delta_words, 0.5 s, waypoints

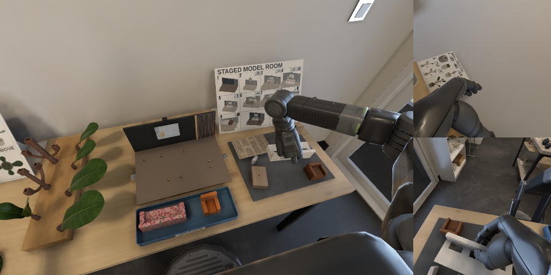R 323 555 385, 40 87 27, 8 26 -96, 7, tips 15 35 124, 24 57 125, 6 59 125, -10 41 57, -22 41 51. L -533 286 54, 35 -13 93, 94 4 -35, 96, tips 15 12 123, 21 -106 124, 4 -106 125, -13 -107 122, -28 -104 102. Base. Head -14 50. Camera 664, 0 77 64, 100 0 0

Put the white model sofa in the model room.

R left 61 up 3 away 6 cw 23 close 7t503521492i498489496m499489495r499501499l501499500 L away 1 tipaway 0 B500500500
